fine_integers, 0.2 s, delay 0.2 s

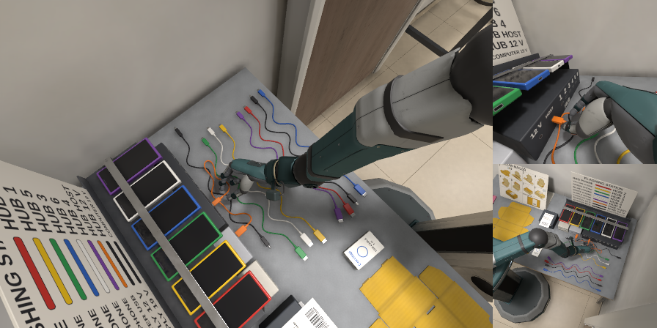R 484 500 52, -2 74 -67, 100 3 0, 6, tips 15 31 125, 15 62 126, 6 44 75. Base. Camera 319 520 719, 27 -15 -95, -61 -79 -5
48414,49996,5225,-16948,-17446,-7524,639,1499,3149,12459,1545,6209,12562,628,4366,7452,0,0,0

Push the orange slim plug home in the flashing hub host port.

48363,51011,3897,-16826,-17544,-7477,627,1498,3137,12485,1532,6255,12570,612,4362,7471,0,0,0
